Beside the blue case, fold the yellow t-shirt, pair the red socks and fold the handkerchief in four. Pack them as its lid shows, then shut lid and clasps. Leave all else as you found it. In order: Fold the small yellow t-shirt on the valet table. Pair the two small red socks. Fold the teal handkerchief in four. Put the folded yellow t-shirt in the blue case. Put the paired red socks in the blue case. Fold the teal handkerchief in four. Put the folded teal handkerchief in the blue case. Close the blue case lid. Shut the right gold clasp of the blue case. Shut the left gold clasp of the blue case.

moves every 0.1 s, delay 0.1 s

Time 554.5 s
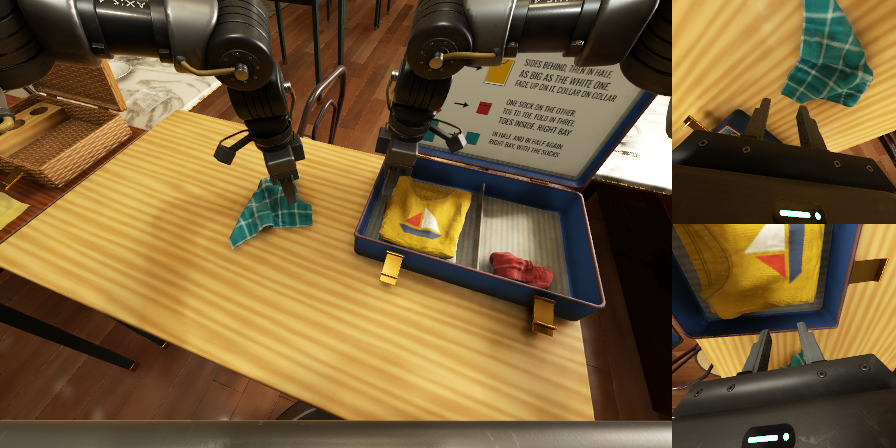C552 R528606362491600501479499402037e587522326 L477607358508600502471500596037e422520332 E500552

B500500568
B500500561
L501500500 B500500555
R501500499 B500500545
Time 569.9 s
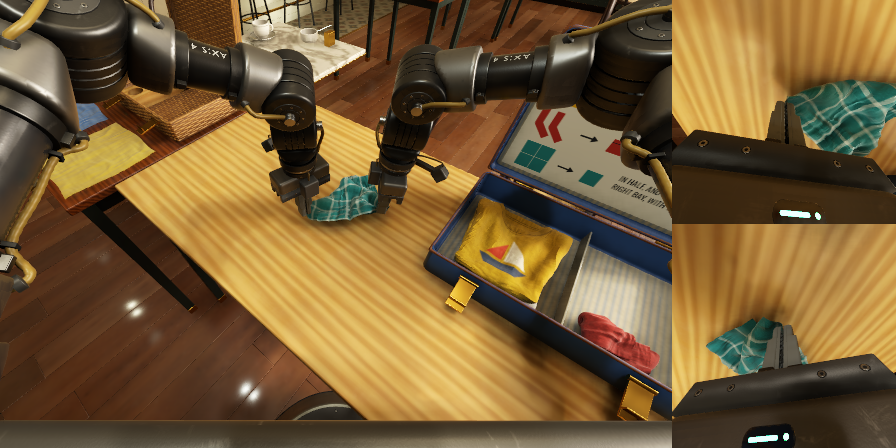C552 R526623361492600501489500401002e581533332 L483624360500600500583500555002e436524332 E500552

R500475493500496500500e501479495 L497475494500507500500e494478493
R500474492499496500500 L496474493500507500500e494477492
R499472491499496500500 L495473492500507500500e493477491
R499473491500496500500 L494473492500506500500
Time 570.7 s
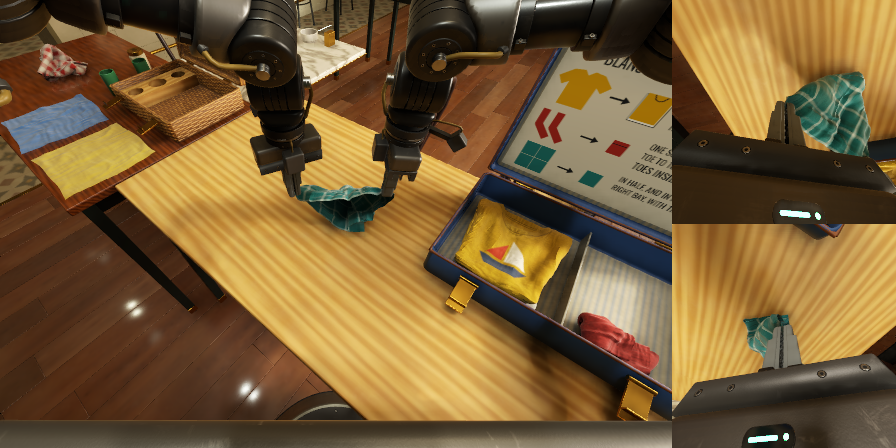C552 R526601354492600500499500400002e584515326 L479601355500600500592500539002e429506325 E500552

R499475492e498476489 L496475493
R499475492 L497475493
R499475492 L498476492
R499476492 L498476492
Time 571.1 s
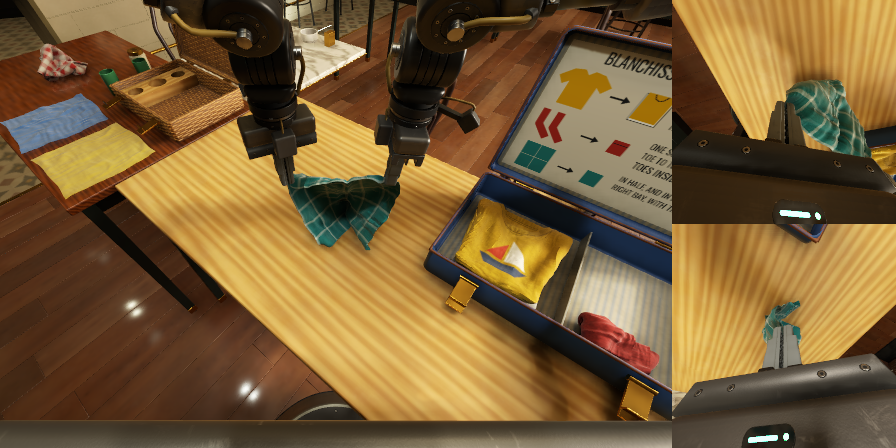C552 R525592352492600500499500400002e584508323 L478592352500600500592500539002e427500321 E500552

R498476492 L498476492
R498476492e496479489 L497476492
R498476492e495475485 L497476492
R498478493e496479487 L498478492
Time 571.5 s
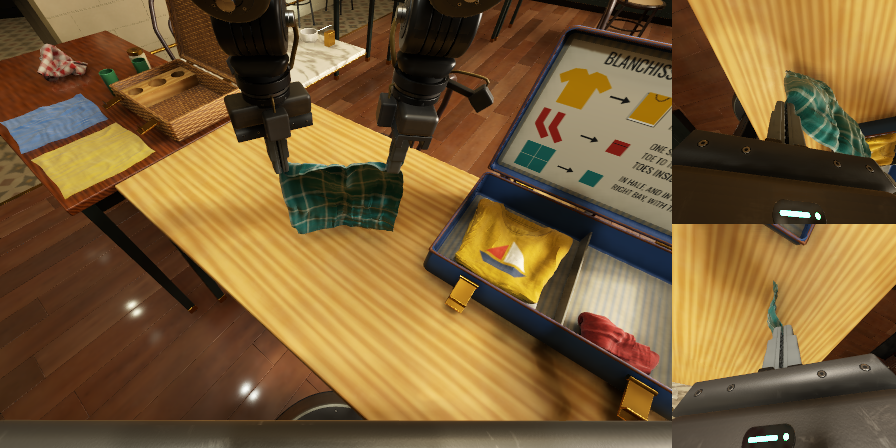C552 R525582348492600500499500400002e584501319 L477582349500600500592500539002e425494317 E500552

R499486495 L499485495
R500494499
hold
hold
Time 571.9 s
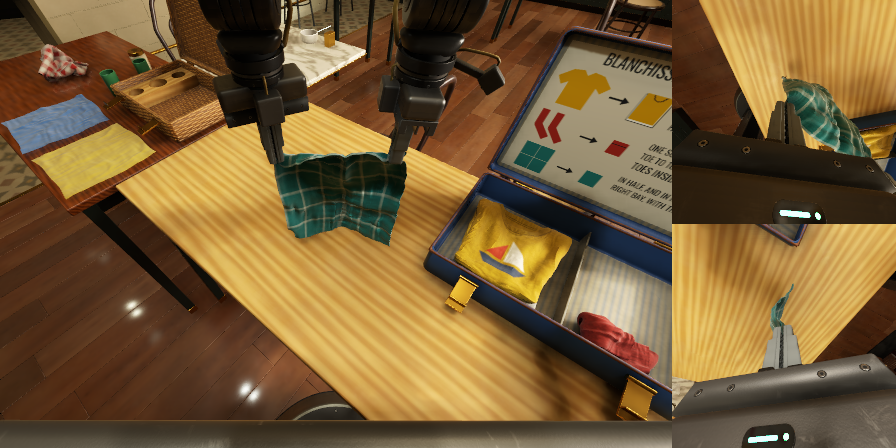C552 R524575346492600500499500400002e583496316 L476575347500600500592500539002e424491314 E500552

hold
hold
R499500499 L500500498
hold
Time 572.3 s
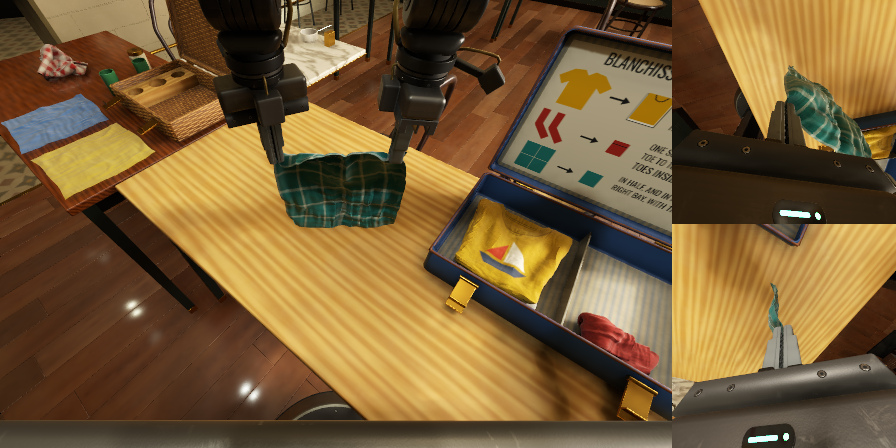C552 R524575346492600500499500400002e584496315 L476576347500600500592500539002e424491314 E500552

hold
hold
hold
hold
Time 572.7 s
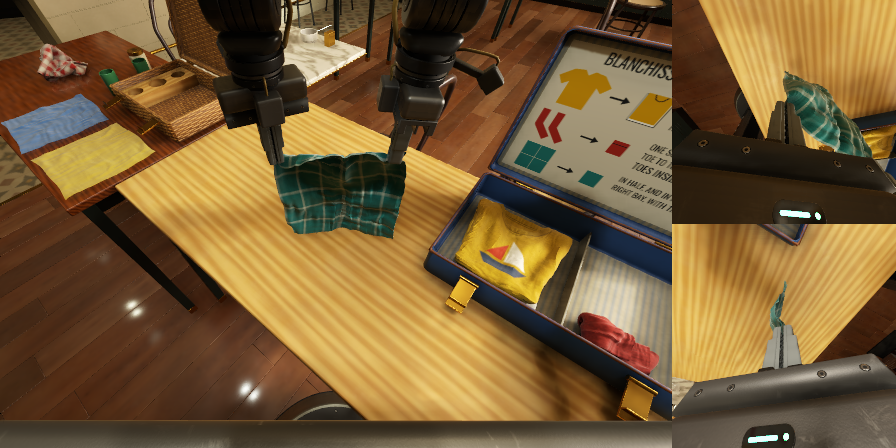C552 R524576346492600500499500400002e583496315 L476576346500600500592500539002e424491314 E500552

hold
hold
hold
hold
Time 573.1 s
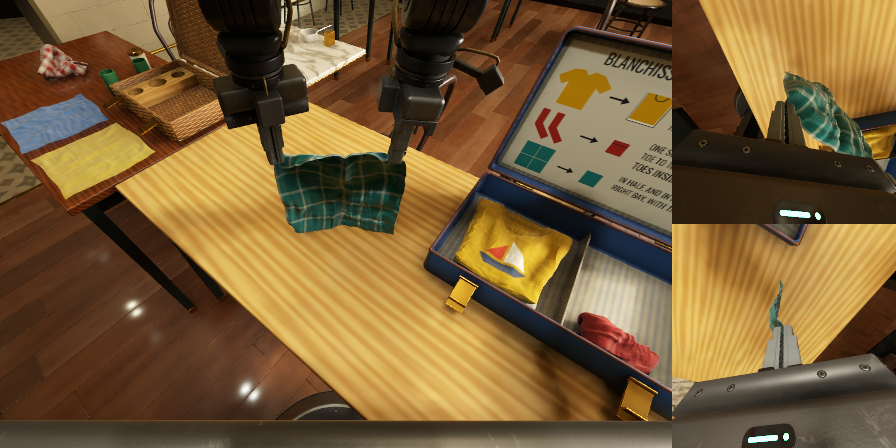C552 R524576346492600500499500400002e583496315 L476576346500600500592500539002e424491314 E500552

hold
hold
hold
hold
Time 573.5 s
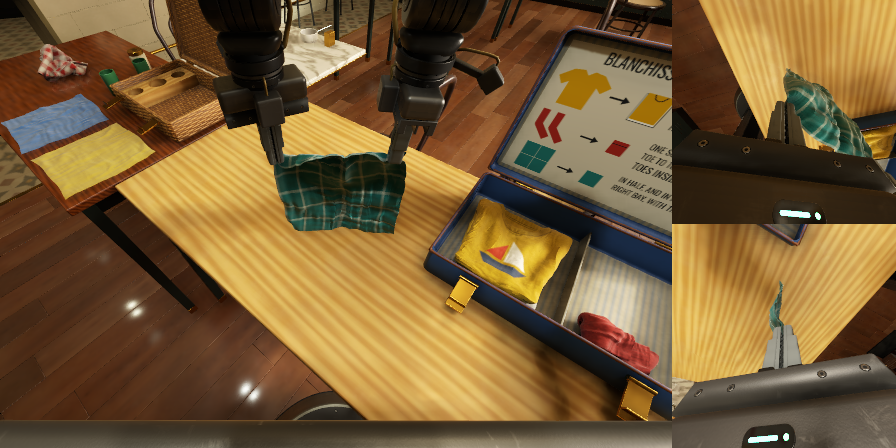C552 R524576346492600500499500400002e583496315 L476576346500600500592500539002e424491314 E500552

hold
hold
hold
hold
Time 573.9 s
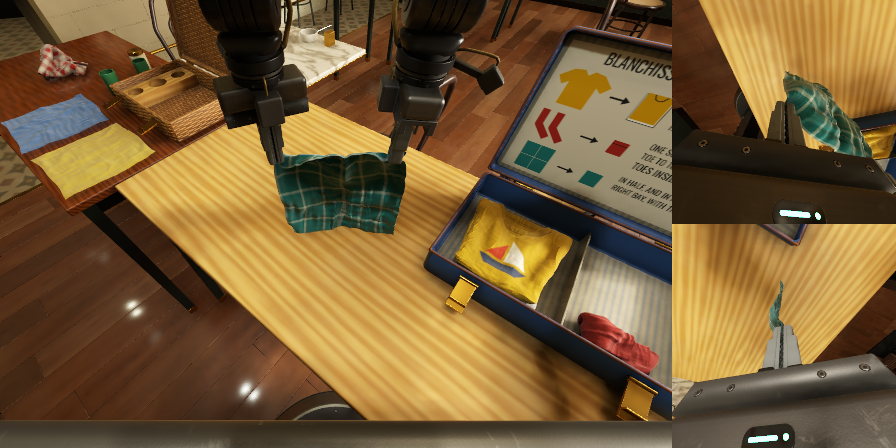C552 R524576346492600500499500400002e583496315 L476576346500600500592500539002e424491314 E500552

hold
hold
hold
hold
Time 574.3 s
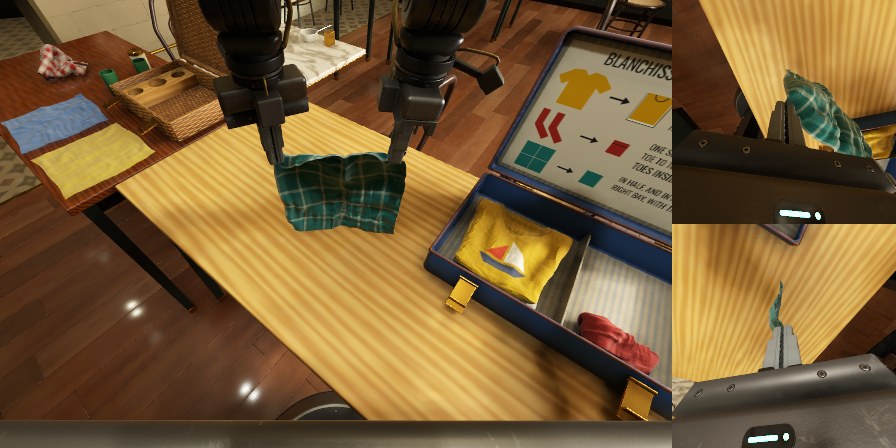C552 R524576346492600500499500400002e583496315 L476576346500600500592500539002e424491314 E500552

hold
hold
R501502498500499499500 L501501500
R503504497 L501503499501501500500
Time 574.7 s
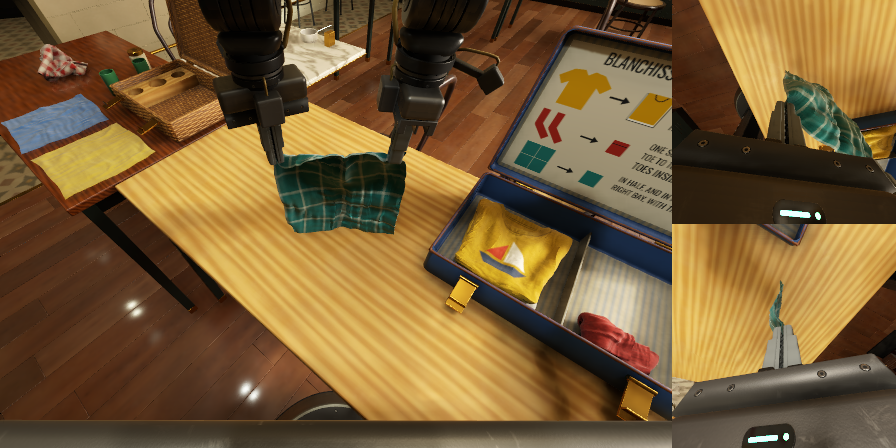C552 R524576346492600500499500400002e583496315 L476576346500600500592500539002e424491314 E500552

R504506497 L501505499
R504506498501500500500 L501506500501500500500
R503506500 L501507500
R502507501 L500507500501500500500
